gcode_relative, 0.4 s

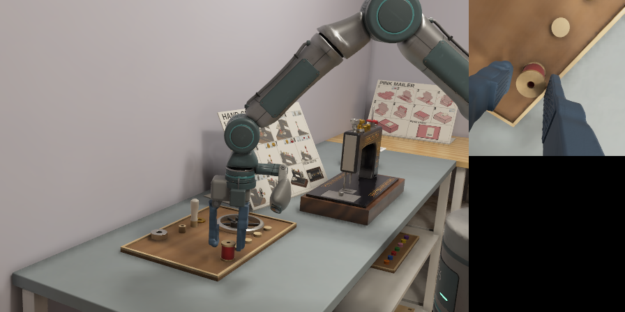R 626 44 48, -1 0 -100, -100 -2 1, 40. Base. Camera 518 1215 521, 10 -97 -23, -99 -12 5

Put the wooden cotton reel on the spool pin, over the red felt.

G91 G1 X1.8 Y-0.1 Z-12.4 A0.4 B0.3 C0.0 S34.9
